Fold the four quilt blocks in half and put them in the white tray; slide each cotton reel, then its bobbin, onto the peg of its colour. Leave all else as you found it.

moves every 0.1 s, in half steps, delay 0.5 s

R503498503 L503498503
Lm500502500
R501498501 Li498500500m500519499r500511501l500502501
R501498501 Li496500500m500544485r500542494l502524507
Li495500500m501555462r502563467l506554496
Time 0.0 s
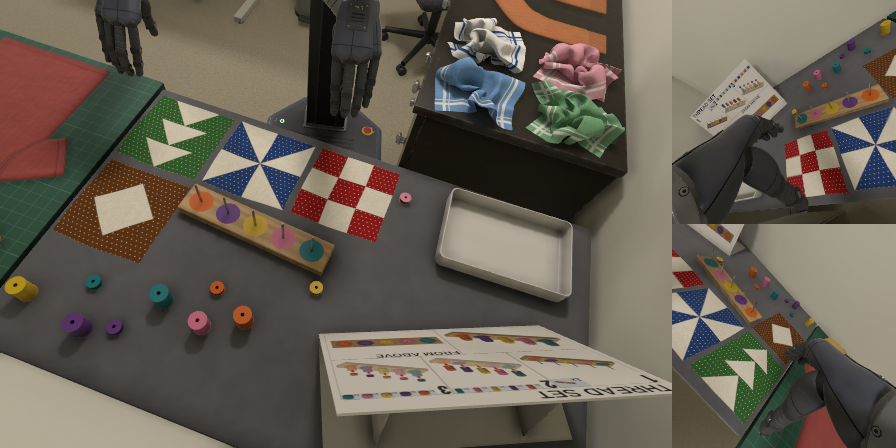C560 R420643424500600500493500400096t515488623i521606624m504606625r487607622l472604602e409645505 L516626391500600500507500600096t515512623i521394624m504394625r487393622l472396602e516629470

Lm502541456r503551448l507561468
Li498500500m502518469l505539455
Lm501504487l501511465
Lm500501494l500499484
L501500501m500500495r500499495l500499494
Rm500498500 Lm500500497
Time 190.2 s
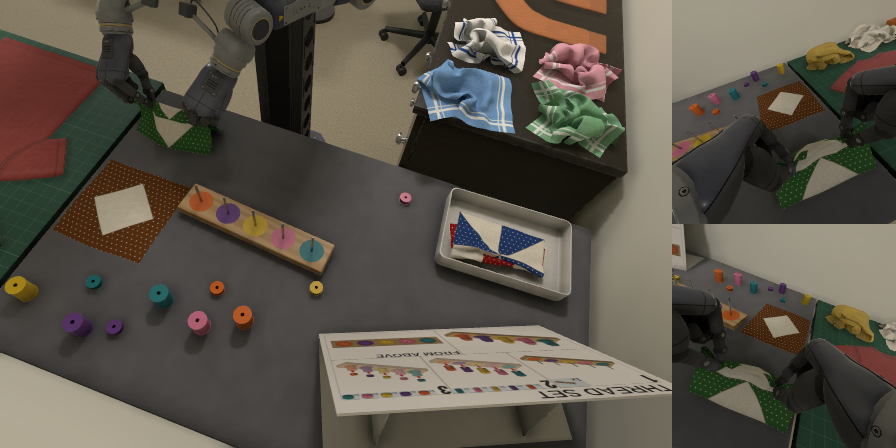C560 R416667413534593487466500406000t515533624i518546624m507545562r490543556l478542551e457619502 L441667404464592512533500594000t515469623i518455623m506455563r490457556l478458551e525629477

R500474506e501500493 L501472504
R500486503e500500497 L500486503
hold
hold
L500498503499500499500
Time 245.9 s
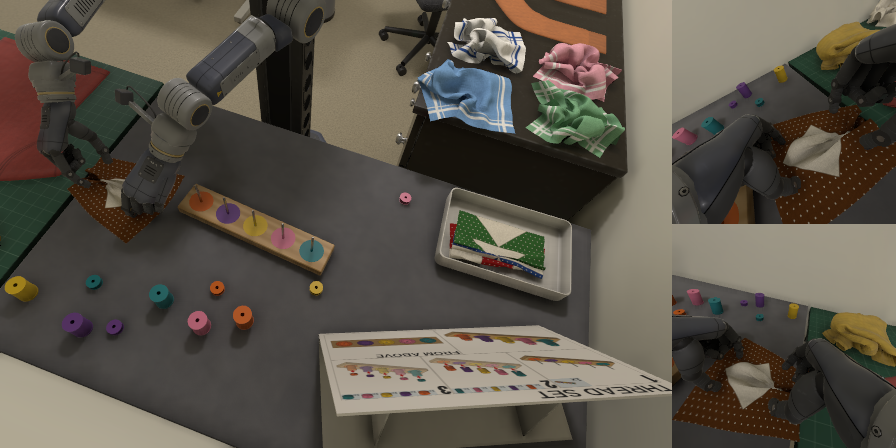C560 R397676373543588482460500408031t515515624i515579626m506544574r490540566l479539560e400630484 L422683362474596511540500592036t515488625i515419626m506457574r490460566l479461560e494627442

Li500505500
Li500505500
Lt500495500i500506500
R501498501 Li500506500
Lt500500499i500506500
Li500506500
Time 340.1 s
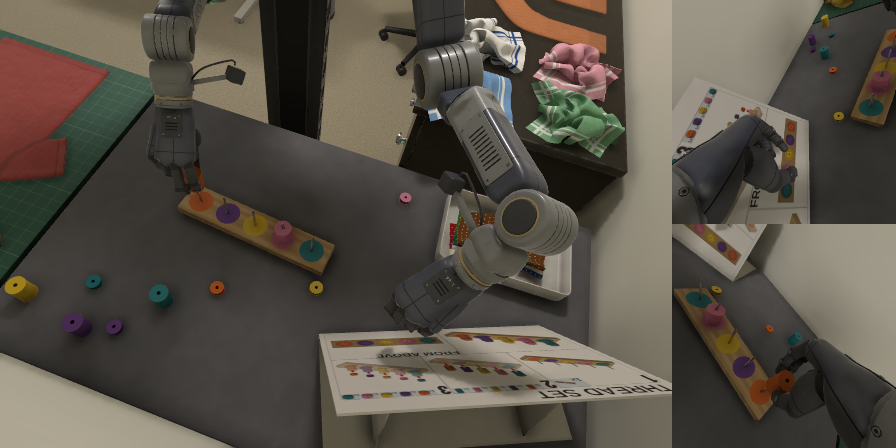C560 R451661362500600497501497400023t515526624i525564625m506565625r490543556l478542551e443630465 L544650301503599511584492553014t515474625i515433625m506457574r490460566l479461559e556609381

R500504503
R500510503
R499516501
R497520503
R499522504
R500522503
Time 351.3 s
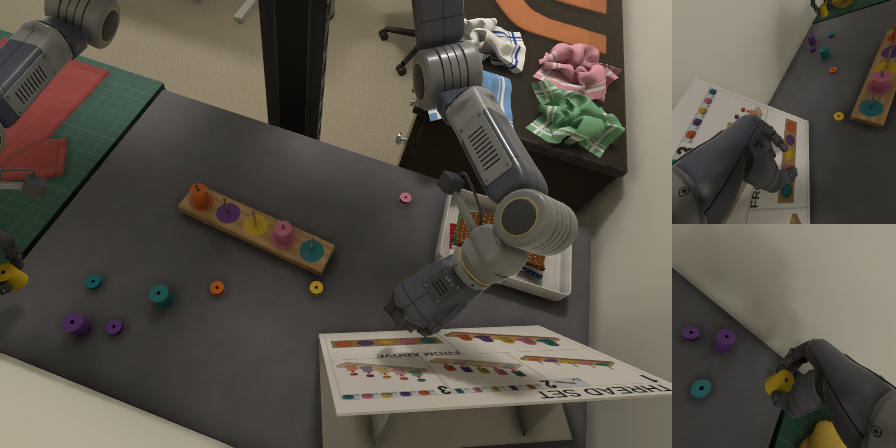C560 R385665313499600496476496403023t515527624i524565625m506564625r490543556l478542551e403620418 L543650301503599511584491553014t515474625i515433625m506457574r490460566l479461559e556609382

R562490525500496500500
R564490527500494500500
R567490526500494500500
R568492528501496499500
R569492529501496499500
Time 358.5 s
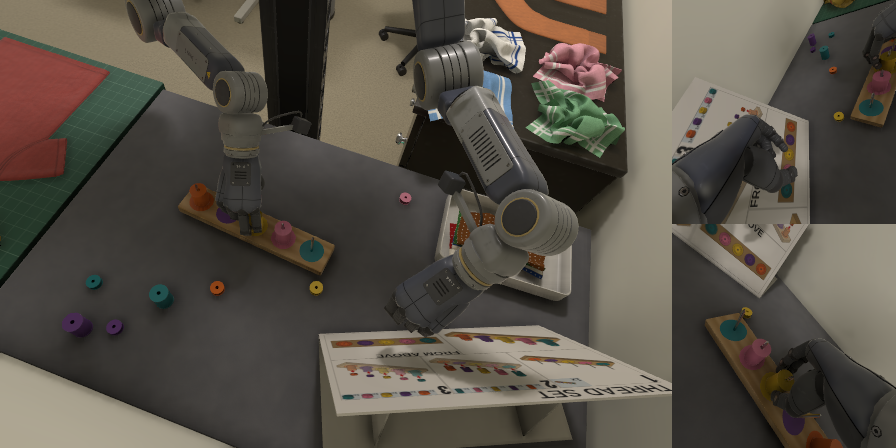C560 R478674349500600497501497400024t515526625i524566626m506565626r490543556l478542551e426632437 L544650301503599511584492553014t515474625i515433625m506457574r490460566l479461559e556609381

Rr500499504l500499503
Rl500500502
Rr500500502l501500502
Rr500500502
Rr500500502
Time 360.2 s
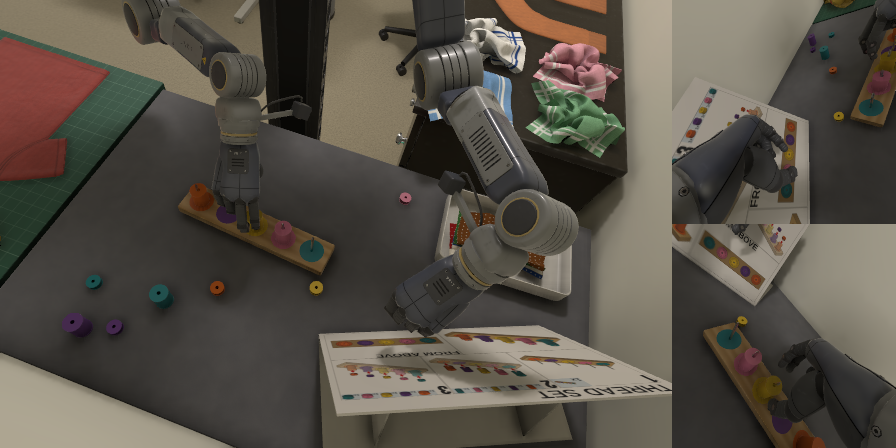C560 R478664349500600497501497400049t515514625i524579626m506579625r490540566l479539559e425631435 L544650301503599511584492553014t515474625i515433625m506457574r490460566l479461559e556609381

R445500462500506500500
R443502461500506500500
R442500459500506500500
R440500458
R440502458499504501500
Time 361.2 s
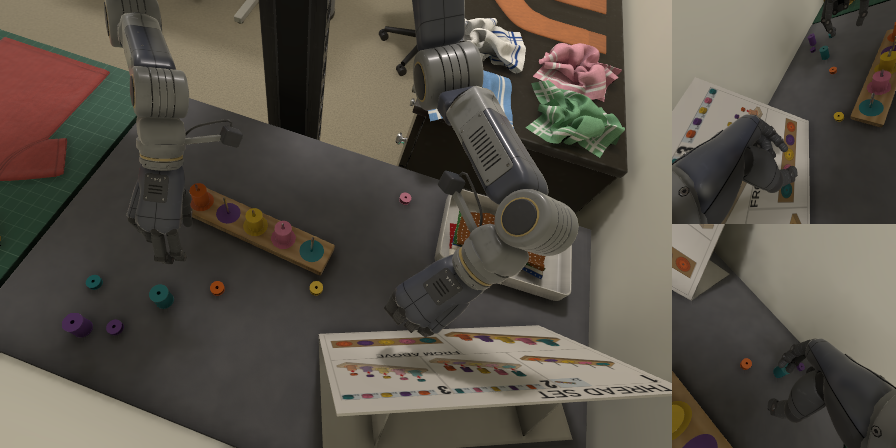C560 R449659327499600497491497400049t515514625i524579626m506579625r490540566l479539559e418628424 L544650301503599511584492553014t515474625i515433625m506457574r490460566l479461559e556609382

R446506461500504500500
R446504461499504501500
R449504464499504501500
R450506465499504499500
R453508468499504499500
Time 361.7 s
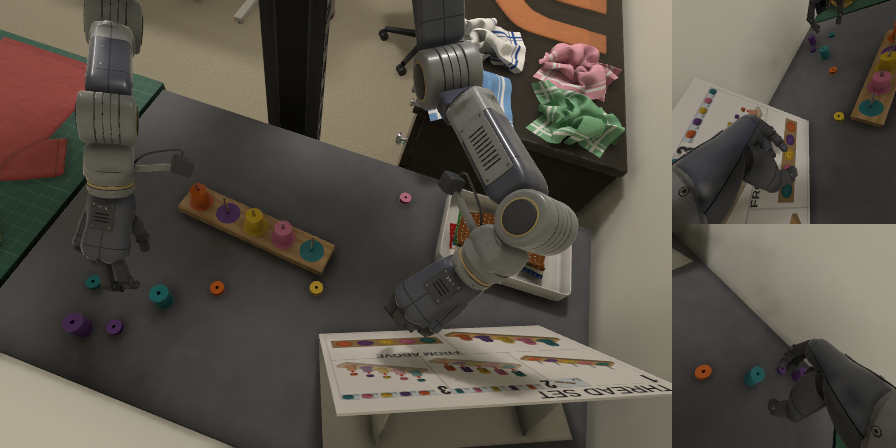C560 R434660316500600497486497401049t515514625i524579626m506579625r490540566l479539559e414624418 L544650301503599511584492553014t515474625i515433625m506457574r490460566l479461559e556609382

R455508469
R457518472499502501500
R459536471499504501500
R469550478
R482558490
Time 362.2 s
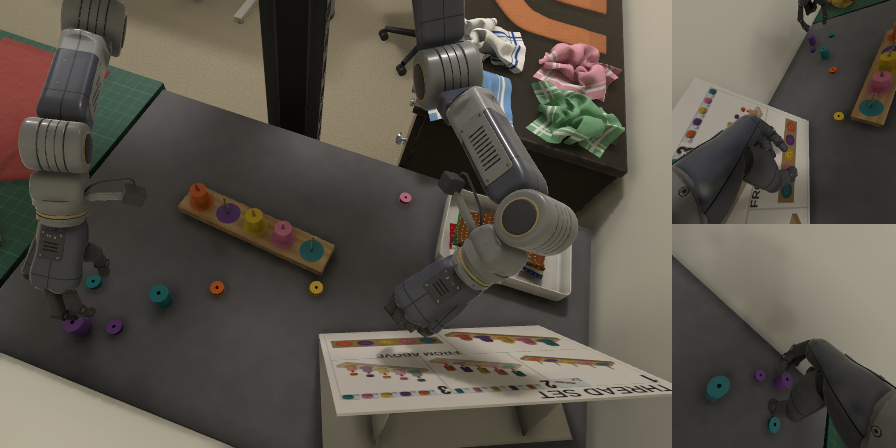C560 R420662305500600497482497402049t515514625i524579626m506579625r490540566l479539559e410619411 L544650301503599511584492553014t515474625i515433625m506457574r490460566l479461559e556609382

R493554499
R499542501
R500524503
R500510503
hold
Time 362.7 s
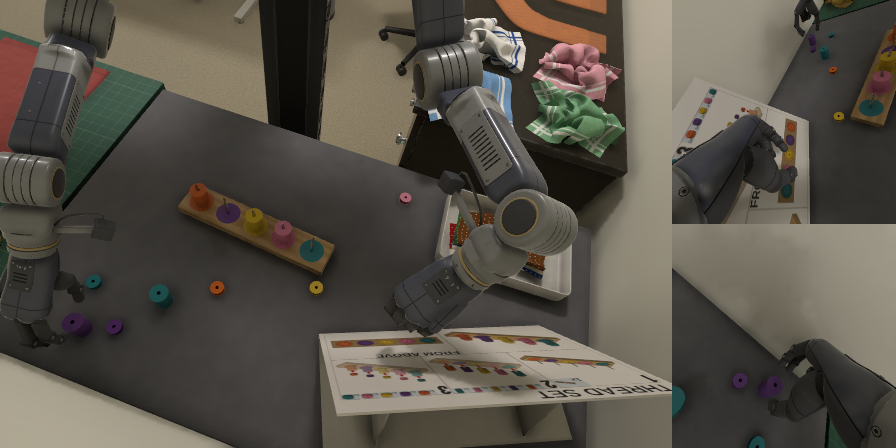C560 R410671298499600497480497402049t515514625i524579626m506579625r490540566l479539559e409614404 L544650301503599511584492553014t515474625i515433625m506457574r490460566l479461559e556609382

hold
hold
hold
hold
R501498504
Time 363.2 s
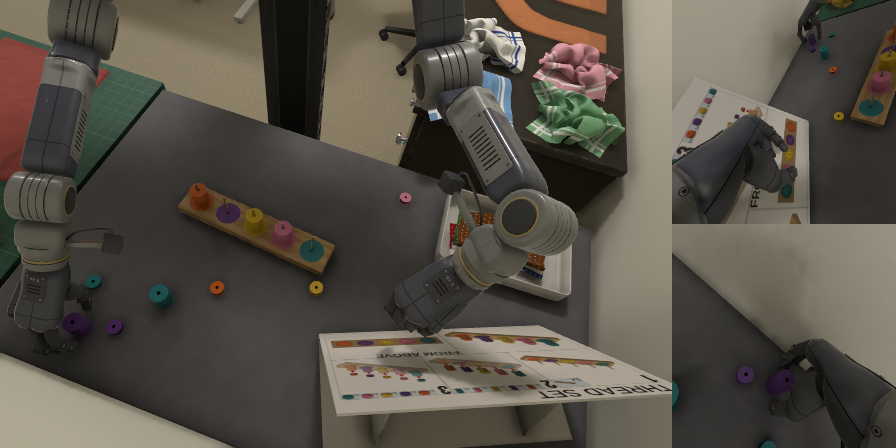C560 R409680297499600496480496402049t515514625i524579626m506579625r490540566l479539559e411614402 L544650301503599511584492553014t515474625i515433625m506457574r490460566l479461559e556609382

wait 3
Rt500505500i500494500m500495500
hold
Rt500505500i500494500m500495500
Rt500505500i500494500m500495500
Rt500505500i500494500m500495500
Rt500505500i500494500m500495500
Rt500505500i500494500m500495500
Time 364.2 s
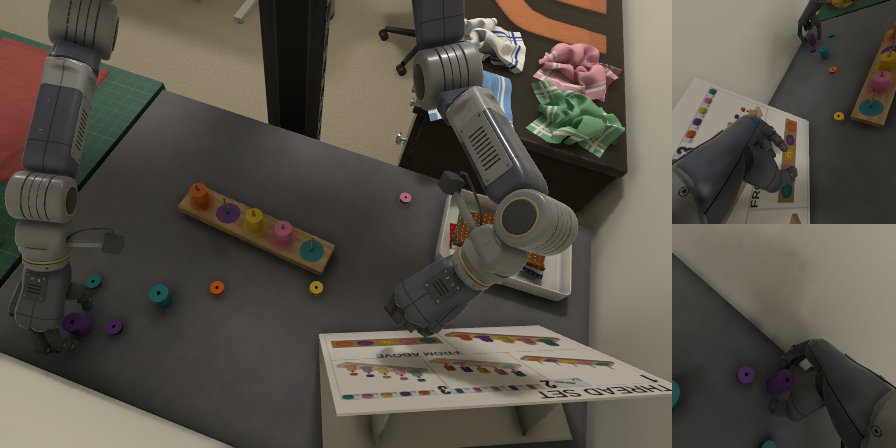C560 R410680297499600496480496402044t515517625i524575626m506577625r490540566l479539559e411614402 L544650301503599511584492553014t515474625i515433625m506457574r490460566l479461559e556609382

Rt500505500i500493500m500495500
Rt500500499i500498499m500495500
Rm500498500
R500498503t501513497i499493498m500497498r500500499
Rt502523494i498489497m500494497r500500497l501500498
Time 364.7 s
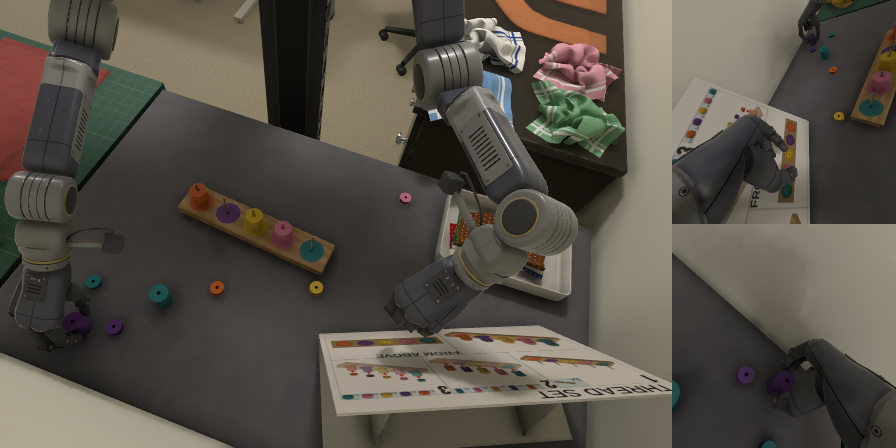C560 R410680297499600496480496402029t515524625i524567626m506569625r490540566l479539559e411614402 L544650301503599511584492553014t515474625i515433625m506457574r490460566l479461559e556609382

Rm500493497
Rt502520495i498489497r500500497l501501497
Rt502519495r500500497
Rl500500498
Rm499492497r500500497l500500498
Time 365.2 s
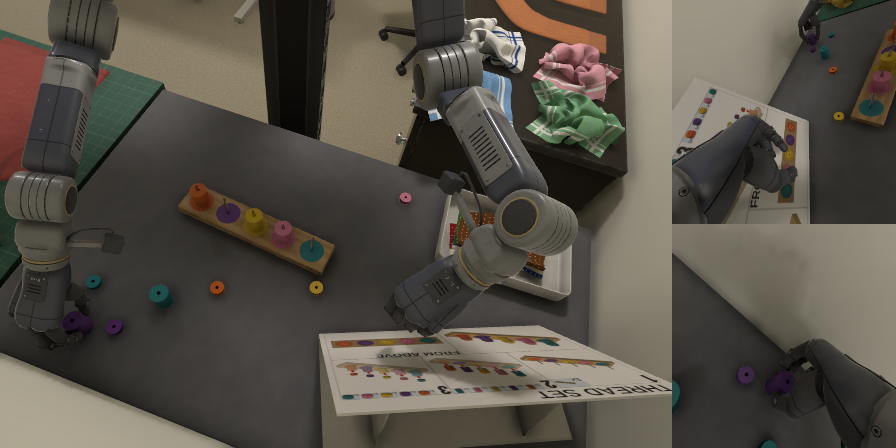C560 R410680297499600496480496402025t515525624i524564625m506565625r490540565l479539559e411614402 L544650301503599511584492553014t515474625i515433625m506457574r490460566l479461559e556609382

hold
Rr500501497l500501498
hold
Rr500501498l500501498
hold
hold
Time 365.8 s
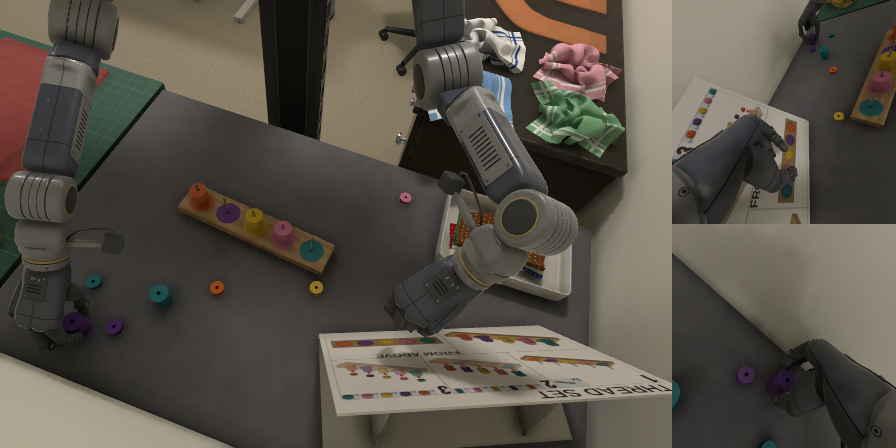C560 R410680297499600496480496402023t515526624i525564626m506565625r490540560l479540555e411614402 L544650301503599511584492553014t515474625i515433625m506457574r490460566l479461559e556609382

R500480503r499501499l500501499
R500460503
R503444506
R507436510500498500500e484498507
R519436524500496500500
R530442535501494499500
R537458542501494499500t503520494i497488496r500501499
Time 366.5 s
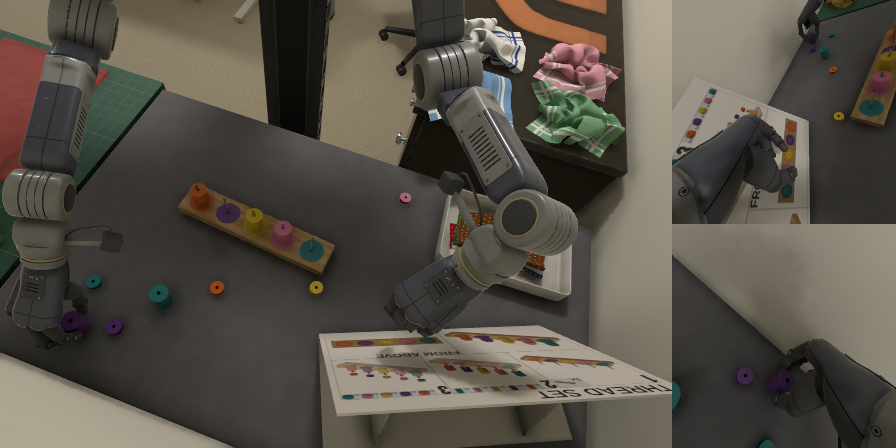C560 R410677297499600496480496402023t515526624i525564626m506565625r490542557l478541552e410614403 L544650301503599511584492553014t515474625i515433625m506457574r490460566l479461559e556609382

R538474544500494500500t503522493i497486495m500490496
R541484546t503525492i497485495m500489496
R544484549500496500500t503526492
R546486551500494500500
R548488553501494501500
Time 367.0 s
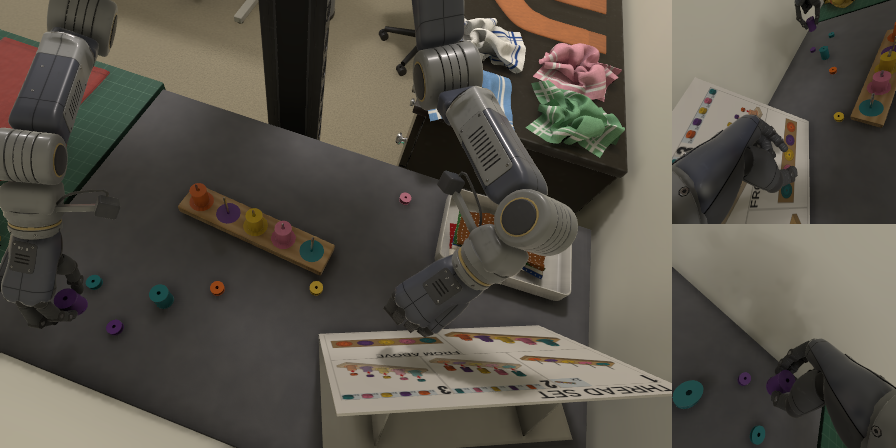C560 R416660304500600496483496401023t515526624i524564626m506565625r490542556l478542551e408618409 L544650301503599511584492553014t515474625i515433625m506457574r490460566l479461559e556609382

R551490556503494500500
R551490556501494499500
R551492556500494500500
R553494558500494500500e516516535
R554494559
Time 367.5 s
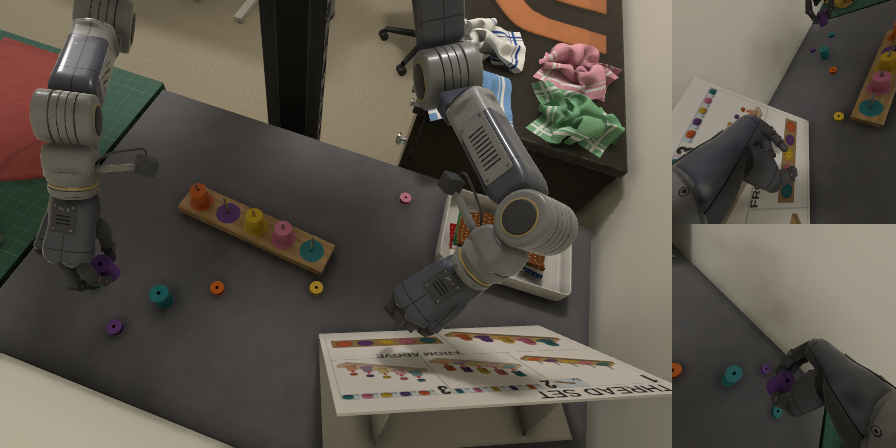C560 R428657317499600496488496401023t515526624i524564626m506565625r490543556l478542551e412624419 L544650301503599511584492553014t515474625i515433625m506457574r490460566l479461559e556609382

R551496559501496499500
R551498556501494499500
R550498555500494500500
R548500556500494500500
R548504556500494500500
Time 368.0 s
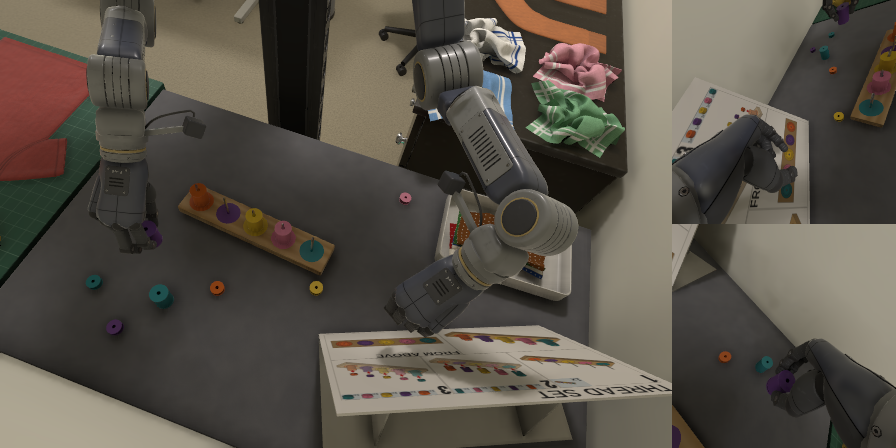C560 R441655330500600496493496400023t515526624i524564626m506565625r490543556l478542551e417628428 L544650301503599511584492553014t515474625i515433625m506457574r490460566l479461559e556609382

R550508555500494500500
R547510552500494500500
R534512539
R521512527
R509508514
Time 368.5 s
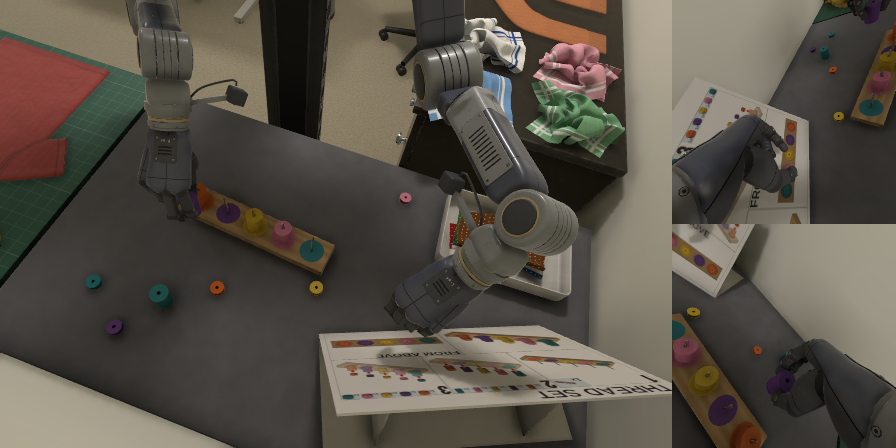C560 R455655345500600496497496400023t515526624i524564626m506565625r490543556l478542551e424632440 L544650301503599511584492553014t515474625i515433625m506457574r490460566l479461559e556609382

hold
R499500501
hold
hold
hold
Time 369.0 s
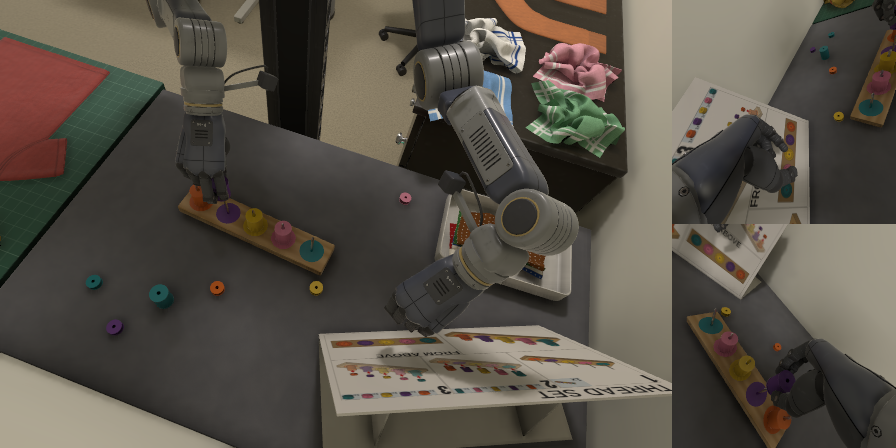C560 R465658356500600496501496400023t515526624i524564626m506565625r490543556l478542551e430632450 L544650301503599511584492553014t515474625i515433625m506457574r490460566l479461559e556609381

hold
R497500503
Rt502526491m500489495
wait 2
R499502501t501518495i498489497m501493497l500500499
R499506501
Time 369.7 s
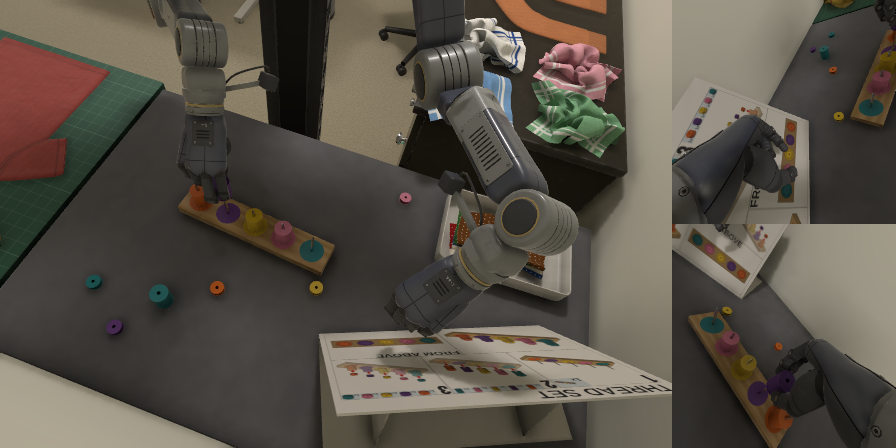C560 R465658356500600496501496400023t515526624i524564626m506565625r490543556l478542551e430632450 L544650301503599511584492553014t515474625i515433625m506457574r490460566l479461559e556609381

R500508503m500492497
R500508503t502518495
R499506501
R499506501500500500500
R499506501
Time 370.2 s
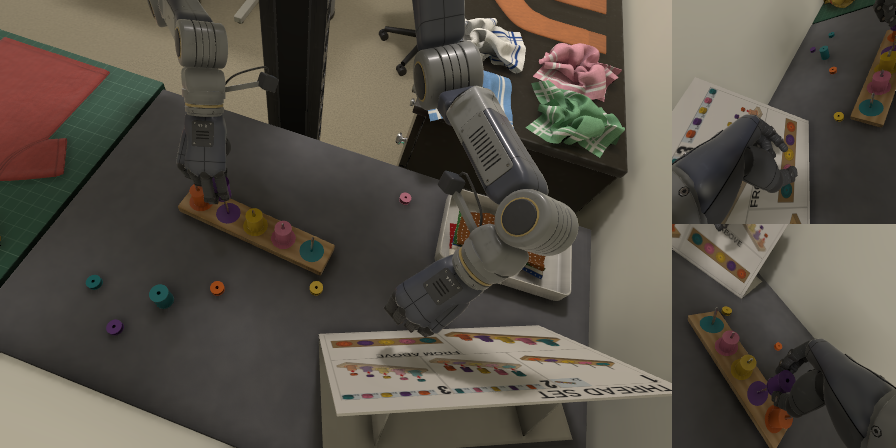C560 R465658356500600496501496400023t514526624i524564626m506566625r490543556l478542551e430632451 L544650301503599511584492553014t515474625i515433625m506457574r490460566l479461559e556609381

R500506503
R499506504
R497506503
hold
R499500501
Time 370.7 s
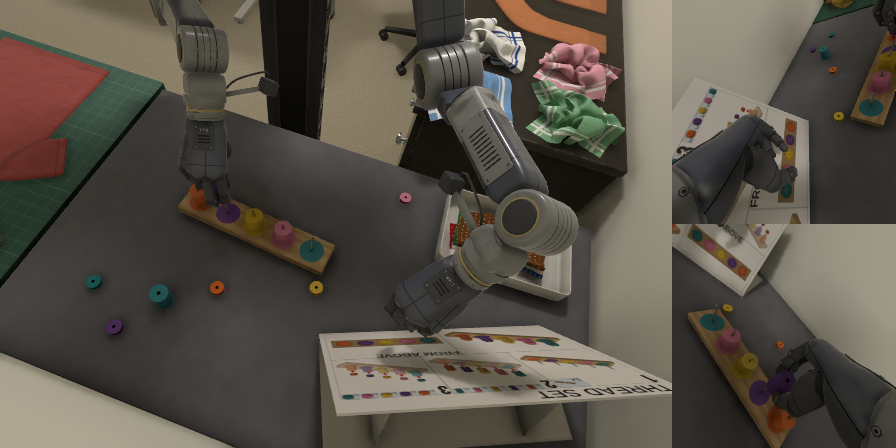C560 R465661355500600496501496400023t513526624i524564626m506566625r490543556l478542550e431632452 L544650301503599511584492553014t515474625i515433625m506457574r490460566l479461559e556609381

hold
hold
R499504501
R499510501
R499516504t503518495i498488496l501500501
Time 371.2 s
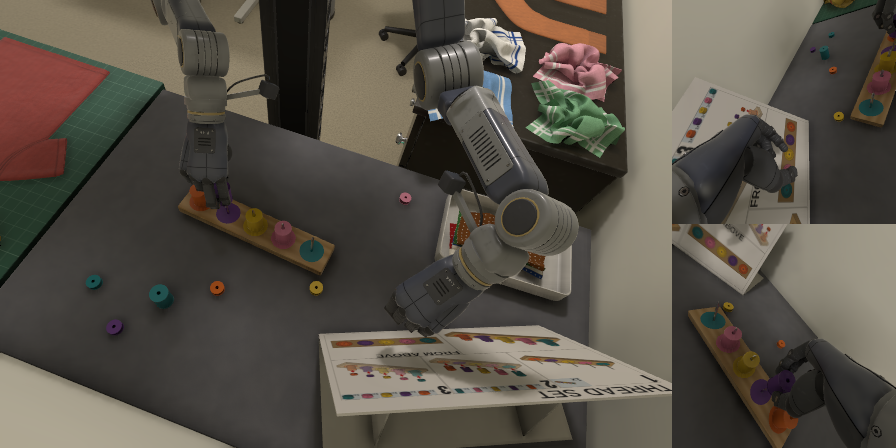C560 R465662356500600497501497400023t513526624i524564626m506566625r490543556l478542550e431632452 L544650301503599511584492553014t515474625i515433625m506457574r490460566l479461559e556609381

R499518504
R500520503
R499522501
R499522501
R497522503
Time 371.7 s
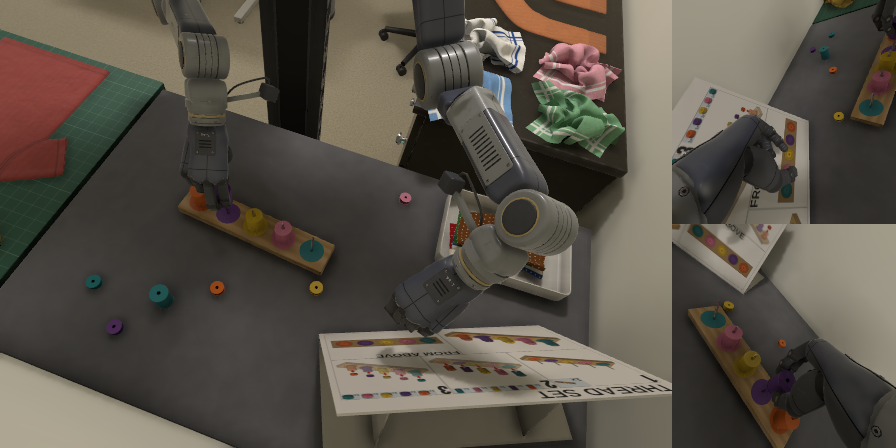C560 R465664356500600497501497400023t514526624i524564626m506566625r490543556l478542550e432632453 L544650301503599511584492553014t515474625i515433625m506457574r490460566l479461559e556609381

R499522501
R500520503
R500516503
R500512503
R497506503
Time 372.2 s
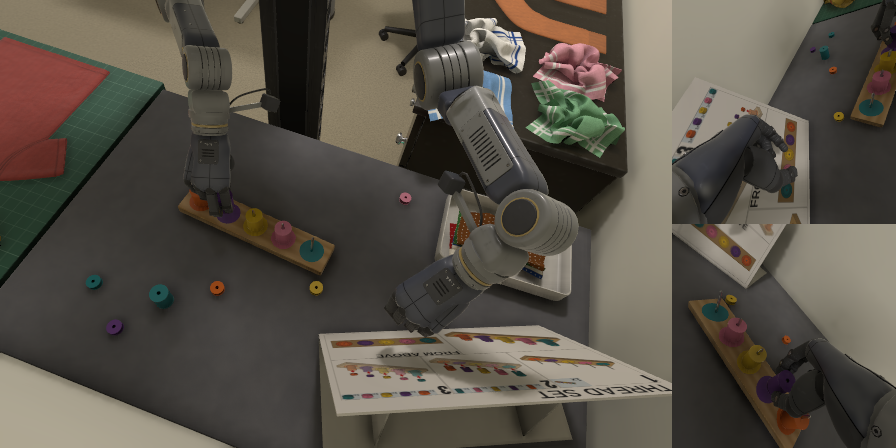C560 R465670355500600496501496400023t514526624i524564626m506565625r490543556l478542551e433632455 L544650301503599511584492553014t515474625i515433625m506457574r490460566l479461559e556609381

R497502503
hold
hold
Rt501509498i499494499m500496499
Rt501500500i500499500m500499500
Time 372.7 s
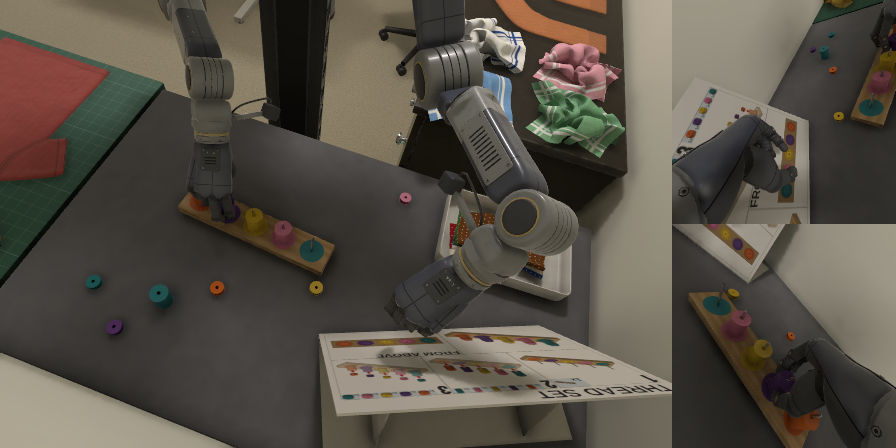C560 R465674356500600497501497400023t514526624i524564626m506565625r490543556l478542551e433632456 L544650301503599511584492553014t515474625i515433625m506457574r490460566l479461559e556609381

Rt500499500i500501500m500502500
Rt500498500i500503500m500503500
Rt500497500i500504500m500504500
Rt500493500i500510499m500508500r500499502l500499501
Rt500489500i500514499m500512500r500497503l500500503
Rm500509500r500498506l500499503
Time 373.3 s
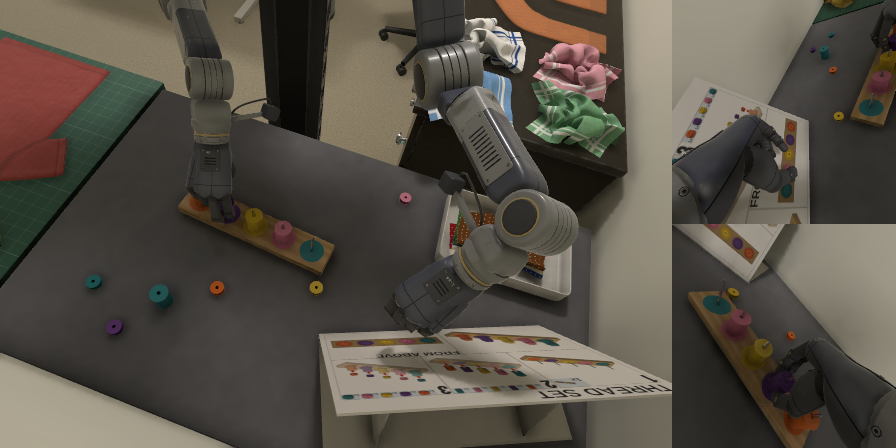C560 R465675356500600496501496400026t515525625i524565626m506566625r490543556l478542551e434632456 L544650301503599511584492553014t515474625i515433625m506457574r490460566l479461559e556609381

Rt501495500i500506500r500499504l501498506
hold
Rr500500502l500500503
Rr500500502l500500502
Rr500500502
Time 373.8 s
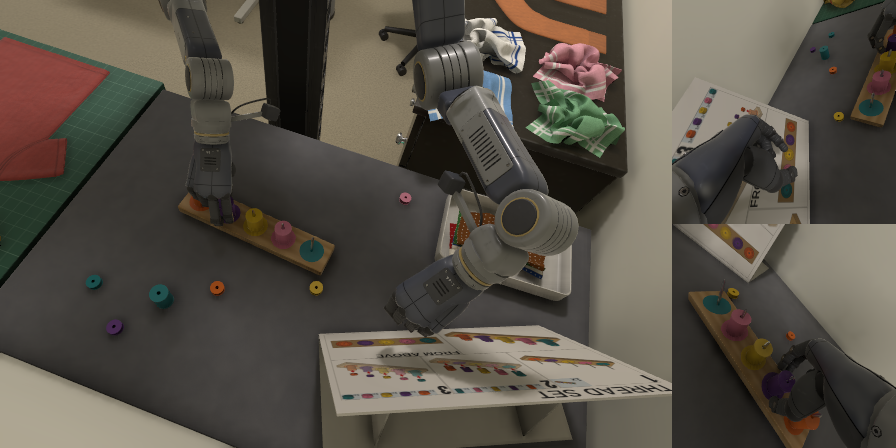C560 R465675356500600497501497400047t514516625i524577625m506577625r490541558l478541553e434632456 L544650301503599511584492553014t515474625i515433625m506457574r490460566l479461559e556609381

Rr500500502
Rr500500502
Rr500500502l501500501
hold
R499490501
R499472501
R500456503
R500448503
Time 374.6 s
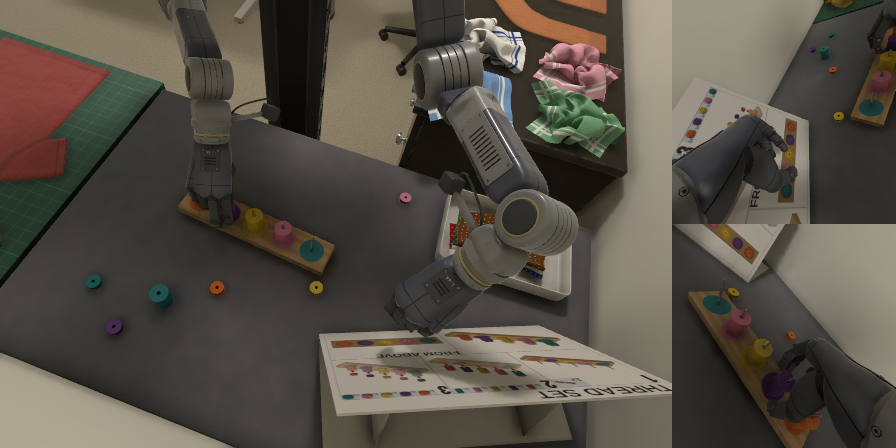C560 R465675356500600496501496400053t515513625i524581626m506580625r490540565l478539559e434632456 L544650301503599511584492553014t515474625i515433625m506457574r490460566l479461559e556609381

R494446494
R487452479
R479464465500502500500
R471478452
R470490445500504500500e461492434
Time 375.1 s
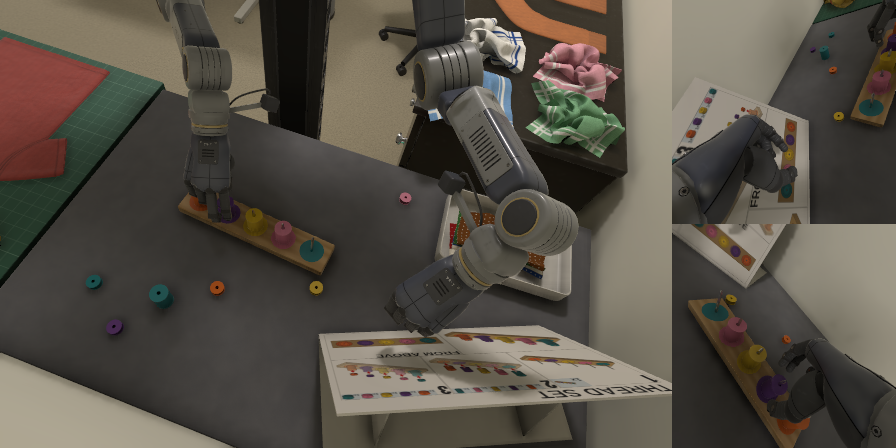C560 R465666356500600496501496400053t515513625i524581626m506580625r490540566l479539560e432632454 L544650301503599511584492553014t515474625i515433625m506457574r490460566l479461559e556609381

R470498445500504500500
R467502445500504500500
R469504444500504500500
R469506444499504499500
R467508442499506499500
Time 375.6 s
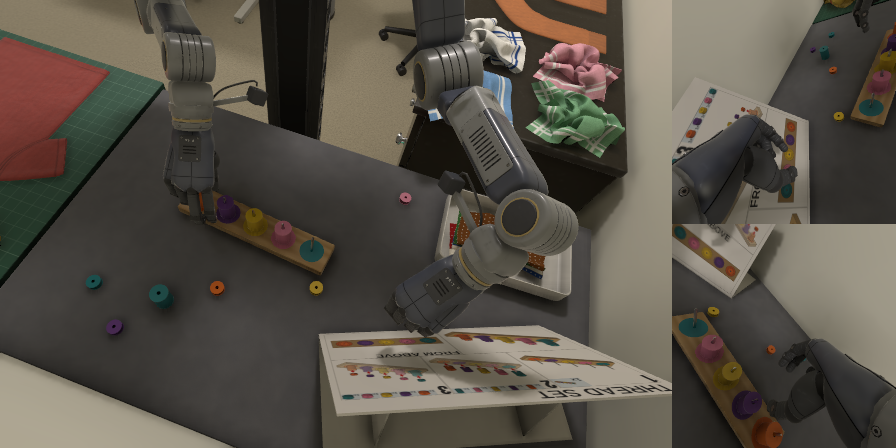C560 R460658347500600496500496400053t515513625i524581626m506580625r490540566l479539560e427632443 L544650301503599511584492553014t515474625i515433625m506457574r490460566l479461559e556609381

R470510445
R470510448500504500500
R471514452
R474516455
R476524459497502500500
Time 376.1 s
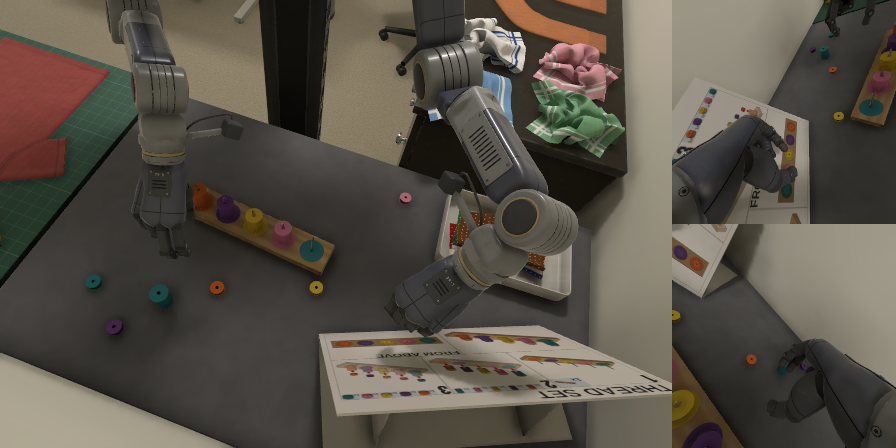C560 R451660329500600497495497400053t515513625i524581626m506580625r490540566l479539560e418628426 L544650301503599511584492553014t515474625i515433625m506457574r490460566l479461559e556609382

R479538462
R483550472
R490556484e498492484
R497552497
R500538503
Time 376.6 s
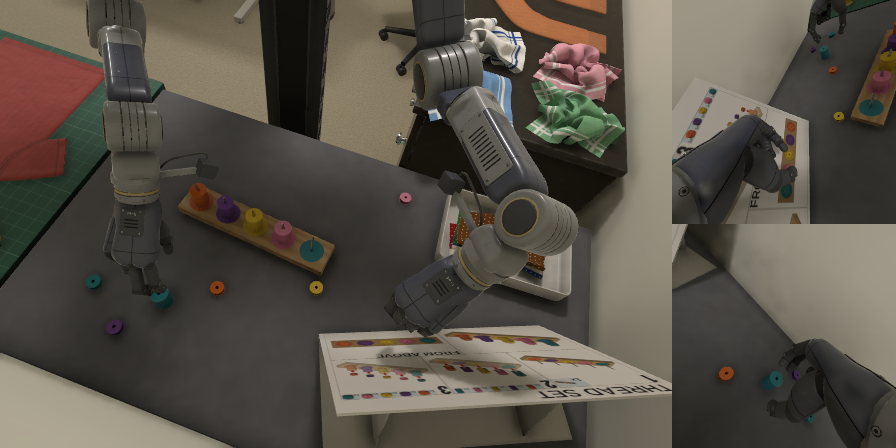C560 R444664316500600497493497400053t515513625i524581626m506580625r490540566l479539560e415624417 L544650301503599511584492553014t515474625i515433625m506457574r490460566l479461559e556609382

R501524504
hold
hold
R497498503
hold
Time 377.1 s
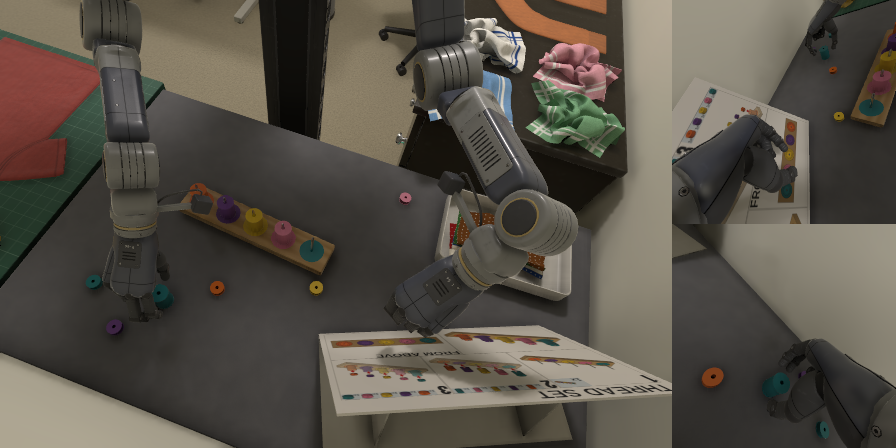C560 R441677311500600497492497400053t515513625i524581626m506580625r490540566l479539560e415622413 L544650301503599511584492553014t515474625i515433625m506457574r490460566l479461559e556609382

Rt500505500i500495500m500495500
hold
Rt500505500i500495500m500495500
Rt500505500i500494500m500495500
Ri500494500m500495500
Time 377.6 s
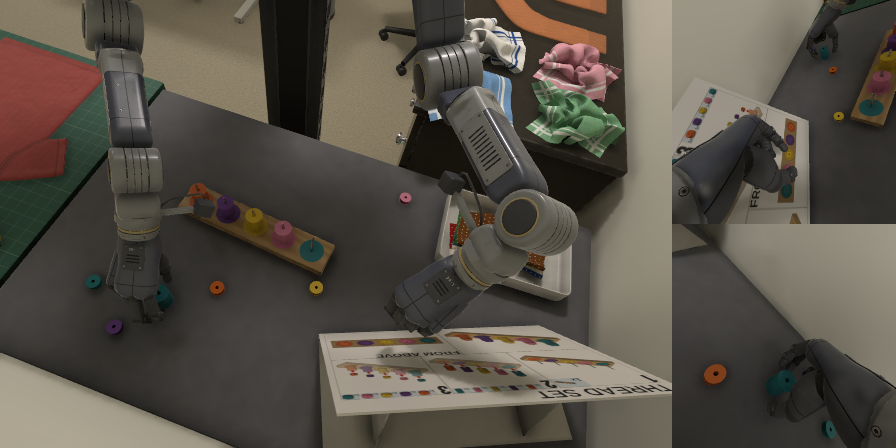C560 R441680311500600496492496400053t515513625i524581626m506580625r490540566l479539560e416622413 L544650301503599511584492553014t515474625i515433625m506457574r490460566l479461559e556609382

Rt500504500i500494500m500495500
Rt500505500i500494500m500495500
Rt500505500i500494500m500495500
Rt500505500i500494500m500495500
Rt499502500i500494500m500495500
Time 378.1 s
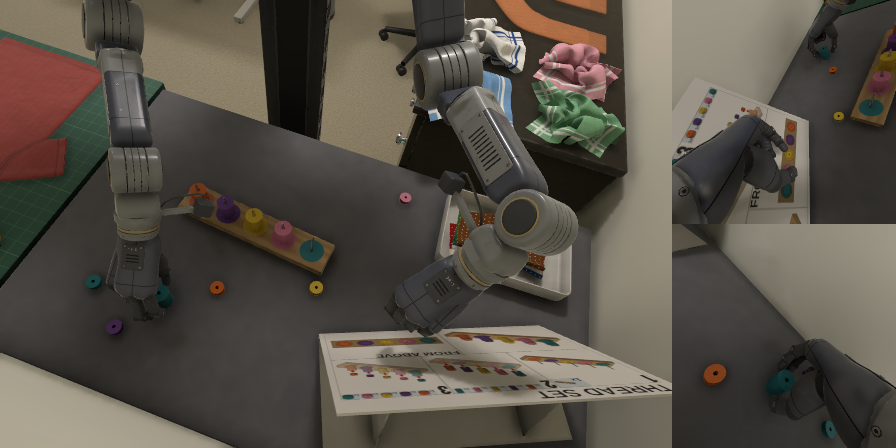C560 R441680311500600496492496400039t515519625i524573626m506573625r490540566l479539560e416622413 L544650301503599511584492553014t515474625i515433625m506457574r490460566l479461559e556609382

Ri499498500m501500500
Rt501512497i499495498m500497498r500500499l500500499
Rt502523494i498491497m500493497r500500497l500500497
Rt503528490i498487495m499488495
Rt503526491i498486495r500500497l501500497
